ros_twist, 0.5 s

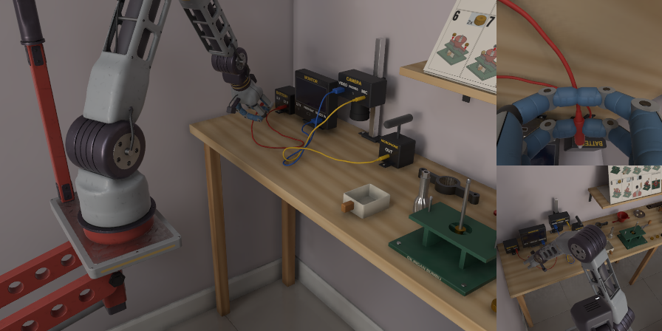R 861 262 51, 49 23 -84, -38 92 3, 0, tips 19 -6 129, 18 4 129, -18 9 129, -18 -10 128. Base. Camera 38 -1042 655, 46 77 -45, 85 -53 -3

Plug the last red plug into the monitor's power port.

twist: {linear: {x: 0.118, y: -0.011, z: -0.023}, angular: {x: -0.23, y: 0.97, z: -0.65}}
gripper: {position: 0.000}
thumb: {thumb_x: 0.000, thumb_y: 0.000, thumb_z: 0.000}
index: {index_x: 0.000, index_y: 0.000, index_z: 0.000}
middle: {middle_x: 0.000, middle_y: 0.000, middle_z: 0.000}
ring: {ring_x: 0.000, ring_y: 0.000, ring_z: 0.000}
cmd_vel: {linear: {x: 0.000, y: 0.000}, angular: {z: 0.000}}
